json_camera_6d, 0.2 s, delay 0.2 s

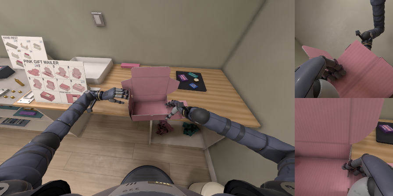R 126 81 627, -58 45 68, 16 -75 64, 93, tips 15 -7 124, 23 96 127, 1 106 124, -12 97 121, -27 98 106. L -145 15 632, 82 31 48, -57 42 71, 64, tips 15 -7 125, 21 -86 125, 4 -86 125, -13 -87 122, -28 -89 109. Base. Head 0 49. Camera 1374, 0 -66 -75
{"right": {"position": [0.126, 0.081, 0.627], "rotation": [-0.798, -0.480, -0.363, 0.164, -0.753, 0.637], "gripper": 0.093, "thumb": [0.015, -0.007, 0.124], "index": [0.023, 0.096, 0.127], "middle": [0.001, 0.106, 0.124], "ring": [-0.012, 0.097, 0.121], "little": [-0.027, 0.098, 0.106]}, "left": {"position": [-0.145, 0.015, 0.632], "rotation": [-0.021, 0.856, -0.517, -0.568, 0.415, 0.710], "gripper": 0.064, "thumb": [0.015, -0.007, 0.125], "index": [0.021, -0.086, 0.125], "middle": [0.004, -0.086, 0.125], "ring": [-0.013, -0.087, 0.122], "little": [-0.028, -0.089, 0.109]}, "base": [0.000, 0.000, 0.000], "head": [-0.001, 0.849]}

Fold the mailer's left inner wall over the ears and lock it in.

{"right": {"position": [0.125, 0.082, 0.628], "rotation": [-0.798, -0.482, -0.363, 0.161, -0.750, 0.642], "gripper": 0.090, "thumb": [0.015, -0.005, 0.125], "index": [0.021, 0.100, 0.126], "middle": [0.004, 0.101, 0.125], "ring": [-0.012, 0.097, 0.122], "little": [-0.027, 0.098, 0.106]}, "left": {"position": [-0.105, 0.013, 0.628], "rotation": [-0.020, 0.854, -0.520, -0.638, 0.390, 0.664], "gripper": 0.064, "thumb": [0.015, -0.008, 0.124], "index": [0.021, -0.087, 0.125], "middle": [0.003, -0.087, 0.125], "ring": [-0.013, -0.088, 0.122], "little": [-0.027, -0.089, 0.109]}, "base": [0.000, 0.000, 0.000], "head": [-0.002, 0.849]}
